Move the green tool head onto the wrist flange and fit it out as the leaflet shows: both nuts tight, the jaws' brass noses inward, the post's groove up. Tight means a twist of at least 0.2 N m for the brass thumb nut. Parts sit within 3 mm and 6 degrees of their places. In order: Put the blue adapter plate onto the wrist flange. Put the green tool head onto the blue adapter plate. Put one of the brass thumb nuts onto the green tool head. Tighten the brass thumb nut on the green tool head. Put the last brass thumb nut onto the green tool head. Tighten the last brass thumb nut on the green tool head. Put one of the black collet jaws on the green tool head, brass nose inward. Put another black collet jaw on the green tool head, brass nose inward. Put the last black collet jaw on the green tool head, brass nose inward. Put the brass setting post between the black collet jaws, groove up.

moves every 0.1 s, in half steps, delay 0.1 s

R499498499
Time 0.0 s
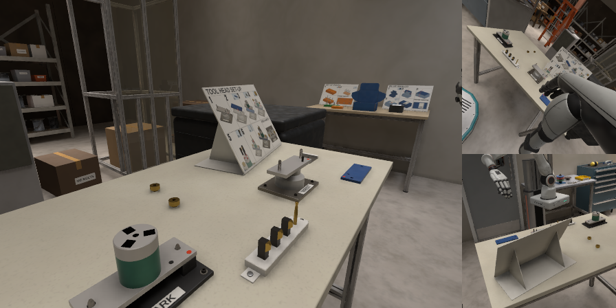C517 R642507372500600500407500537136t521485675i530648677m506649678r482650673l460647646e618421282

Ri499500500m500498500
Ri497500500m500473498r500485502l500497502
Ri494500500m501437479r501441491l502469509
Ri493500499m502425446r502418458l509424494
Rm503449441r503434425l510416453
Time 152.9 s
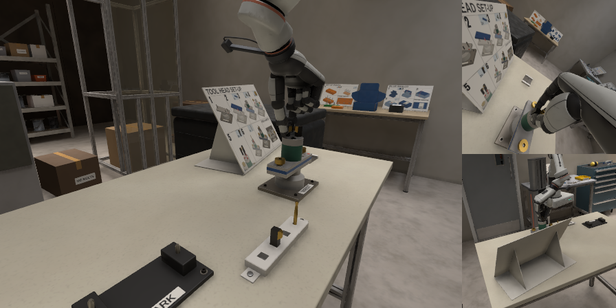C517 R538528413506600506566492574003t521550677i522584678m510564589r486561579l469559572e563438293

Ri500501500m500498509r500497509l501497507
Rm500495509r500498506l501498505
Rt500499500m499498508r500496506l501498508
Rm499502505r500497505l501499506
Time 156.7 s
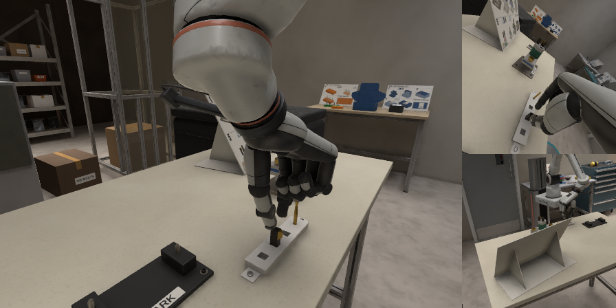C517 R521552344505600506566492575005t521547677i522585678m509562605r486557594l470556584e560424264

R501538499
R501530499
R501518499
hold
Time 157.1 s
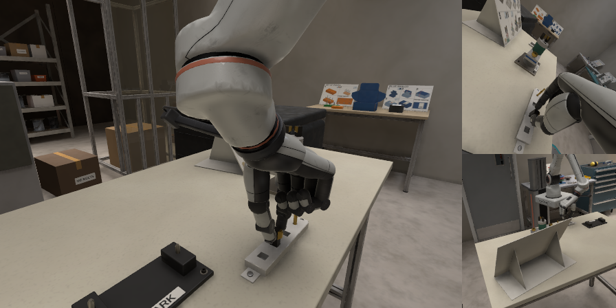C517 R521559344506600505566492575005t521547676i522585678m509562605r486557594l470556584e557426266

hold
hold
Rt500502500i500497500
Rt500505500i501495500
Ri501495500
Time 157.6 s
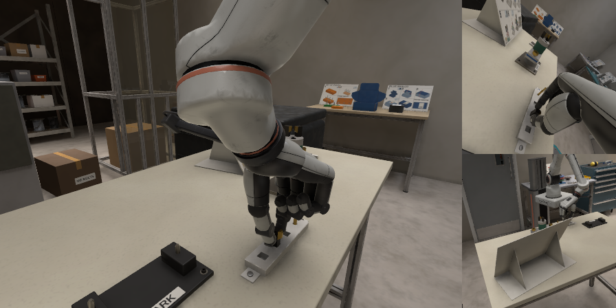C517 R520560344505600506566492575004t521548677i522585678m509562605r486557594l470556584e556426267

Rt500504500i501495500
Rt500502499i500496499
Rt501508497i501491496m500500497r500501497l501500498
Rt501513496i502487495m500499495r500500496l501501496
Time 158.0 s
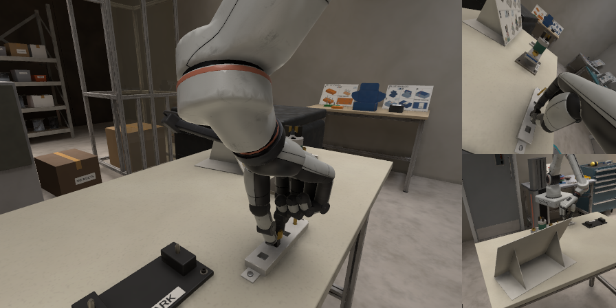C517 R521560344505600506566492575000t522551677i523581679m509561605r486557594l470556584e556426267

Rt501515495i502487495m500500495r500500496
Rm500500495r500500496l501501496
Rm500500495r500500496l501501497
Rm500500496r500501496l500501497
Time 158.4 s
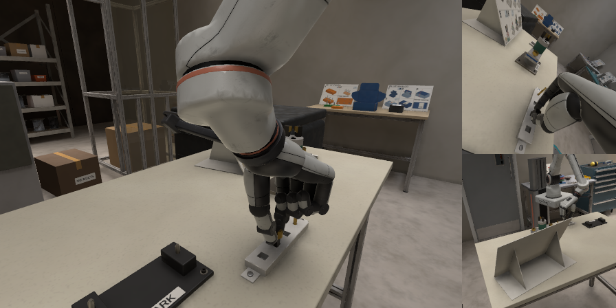C517 R520560344505600506566492575000t521552676i523580678m509562599r486557589l470557580e556426267

Rm500500496r500501496l500501497
Rm500500496r499501496l500501497
Rm500500496r499501496l500501497
R503490500m500501496l500501497
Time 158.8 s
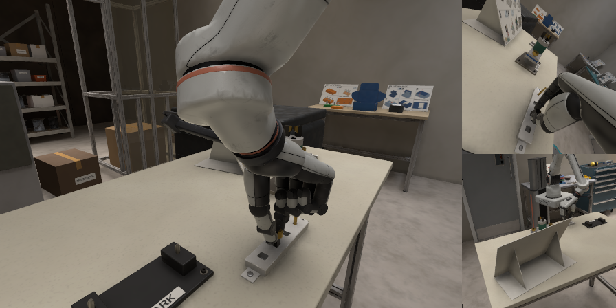C517 R520560344505600506566492575000t521552676i523580678m509562594r486558584l470558576e556426267

R503482500r500502498
R501474499m500502498r500502498
R501472499
R501468499
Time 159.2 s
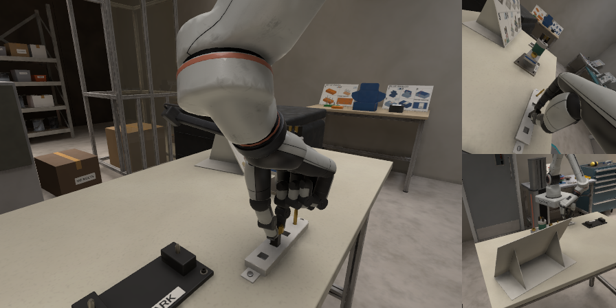C517 R521557344505600506566492575000t521552676i523580678m509563590r486560580l469559573e558425265

R500466500
R500478500
hold
hold
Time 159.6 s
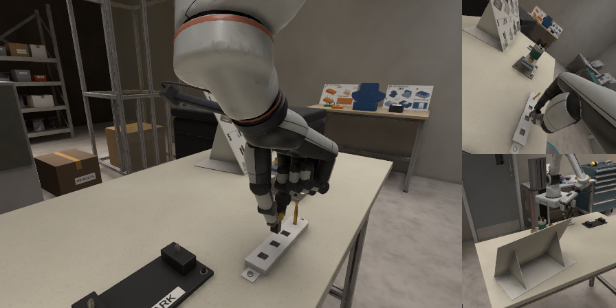C517 R520551344505600506566492575000t521552676i523580678m509564590r486560580l469559573e561423263

R505478507500488500500
R506454514500476500500
R511438524500464500500
R516432533500452500500
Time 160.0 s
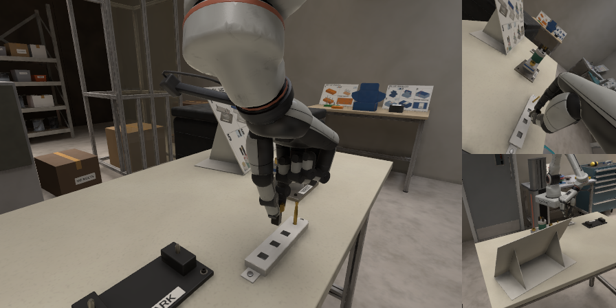C517 R521546346505600506559492581000t521552676i523580678m509564590r486560580l469559573e565421261

R518432543501444501500
R518438546501444501500
R518446549499444501500
R518452549499446501500
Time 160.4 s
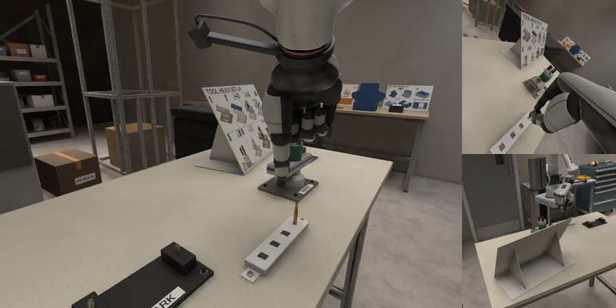C517 R524533355503600507522493597000t521552676i523580678m509564590r486560580l469559573e579416253

R515462543501454501500
R511474532503466503500
R510478528503470503500
R511480526501472501500
